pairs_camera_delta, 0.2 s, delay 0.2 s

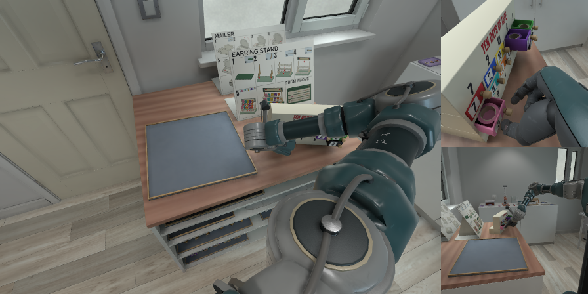R 225 -25 744, 9 4 100, 99 10 -9, 15, tips 15 26 124, 15 68 125, 7 43 70, -10 40 62, -22 40 56. Base. Head -50 48. Camera 1422, 0 -67 -74

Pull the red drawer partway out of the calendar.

position x=-1 y=+0 z=-2 rotation rx=+0.1 ry=+0.0 rz=+0.1 grip=-2 thumb thumb_x=+0 thumb_y=+0 thumb_z=+0 index index_x=+0 index_y=-2 index_z=+0 middle middle_x=+0 middle_y=+0 middle_z=+2 ring ring_x=+0 ring_y=+0 ring_z=+4 little little_x=+0 little_y=+0 little_z=+2 | base forward=+0 left=+0 turn_left=+0.0
